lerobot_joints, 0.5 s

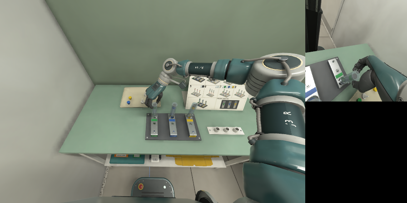R joints 101 30 -114 87 -41 63 96, 493 -6 1017, -1 0 -100, -53 84 0, 24, tips 9 28 124, 24 67 124, 6 68 124, -10 43 56, -22 41 51. Torso joints 761. Base. Camera 135 -2 1477, 64 1 -77, 2 -100 0
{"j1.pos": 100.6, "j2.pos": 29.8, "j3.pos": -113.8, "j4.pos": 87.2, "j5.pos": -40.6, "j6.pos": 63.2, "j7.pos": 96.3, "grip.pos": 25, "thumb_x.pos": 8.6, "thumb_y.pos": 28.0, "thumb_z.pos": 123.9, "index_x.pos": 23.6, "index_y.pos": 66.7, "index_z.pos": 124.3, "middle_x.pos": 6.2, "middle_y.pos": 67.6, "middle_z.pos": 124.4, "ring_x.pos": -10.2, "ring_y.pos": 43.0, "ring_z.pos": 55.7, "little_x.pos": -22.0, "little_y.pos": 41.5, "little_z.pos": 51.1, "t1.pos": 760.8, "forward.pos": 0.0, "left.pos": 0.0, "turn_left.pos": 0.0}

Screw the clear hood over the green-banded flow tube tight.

{"j1.pos": 100.8, "j2.pos": 30.5, "j3.pos": -114.0, "j4.pos": 88.2, "j5.pos": -40.9, "j6.pos": 61.5, "j7.pos": 98.4, "grip.pos": 9, "thumb_x.pos": 21.7, "thumb_y.pos": 46.1, "thumb_z.pos": 118.9, "index_x.pos": 22.7, "index_y.pos": 63.5, "index_z.pos": 123.4, "middle_x.pos": 6.0, "middle_y.pos": 64.7, "middle_z.pos": 123.3, "ring_x.pos": -10.7, "ring_y.pos": 42.6, "ring_z.pos": 55.9, "little_x.pos": -21.3, "little_y.pos": 40.6, "little_z.pos": 51.8, "t1.pos": 760.9, "forward.pos": 0.2, "left.pos": 0.1, "turn_left.pos": 0.0}
